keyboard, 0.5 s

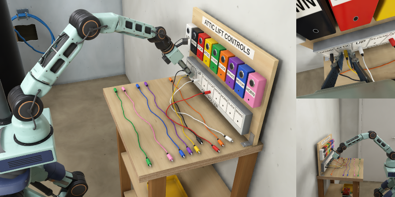R 199 731 1334, 59 78 20, 32 0 -95, 20. Base. Camera 823, 0 55 83, 100 0 0

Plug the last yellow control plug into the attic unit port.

> a29 r24 s21 e1 z4
